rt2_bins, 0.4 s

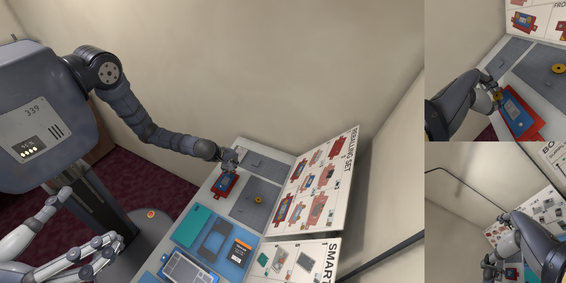R 431 -47 470, 3 100 0, 100 -3 -9, 96, tips 15 -12 123, 21 106 124, 4 106 125, -13 107 122, -28 104 102. L 405 407 58, 1 0 -100, -21 -98 0, 18, tips 15 -30 124, 24 -62 126, 6 -63 125, -10 -42 56, -22 -42 51. Camera 669 -42 739, -43 57 -70, 82 56 -5

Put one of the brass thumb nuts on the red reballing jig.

0 128 128 128 128 128 128 0 128 128 128 128 128 128 128 128 128 128 128 128 128 128 128 128 128 121 128 128 128 246 128 128 128 128 128 128 128 128 128 128 128 128 128 128 128
